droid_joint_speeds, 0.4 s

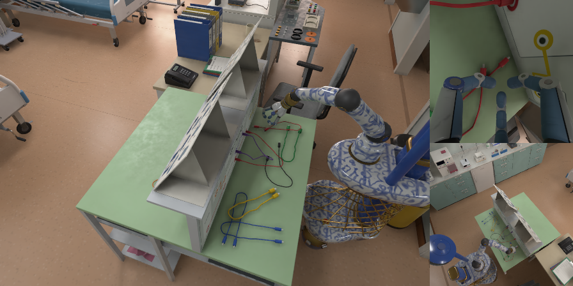R joints 146 -44 119 112 89 44 -26, 608 -77 76, 53 5 -85, 52 -81 27, 22, tips 0 -19 133, 17 10 132, -16 9 132. Torso joints 469. Base. Camera 529 1120 1185, 21 -62 -75, -95 -32 0

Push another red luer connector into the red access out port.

[-0.11, -0.39, 0.02, -0.12, 0.39, -0.20, 0.38, 0.85, 0.000, 0.000, 0.000, 0.000, 0.000, 0.000, 0.000, 0.000, 0.000, -0.002, 0.000, 0.000, 0.000]
